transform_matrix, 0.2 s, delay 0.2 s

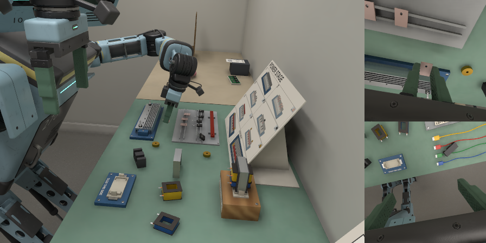R 340 -382 343, 0 0 -100, 0 -100 0, 110. L 449 136 63, -26 0 -97, -2 -100 1, 20. Base. Camera 557 -830 523, -5 90 -44, 100 7 5
right matrix: 1.000 0.000 0.000 0.340 0.000 -1.000 0.001 -0.382 0.000 -0.001 -1.000 0.343; gripper: 0.110
left matrix: 0.965 -0.021 -0.260 0.449 -0.023 -1.000 -0.004 0.136 -0.260 0.009 -0.966 0.063; gripper: 0.020
base: 0.000 0.000 0.000

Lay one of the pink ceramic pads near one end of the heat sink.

right matrix: 1.000 0.000 0.000 0.339 0.000 -1.000 0.000 -0.382 0.000 0.000 -1.000 0.343
left matrix: 0.999 -0.003 -0.032 0.368 -0.003 -1.000 0.005 0.139 -0.032 -0.004 -0.999 0.069; gripper: 0.018
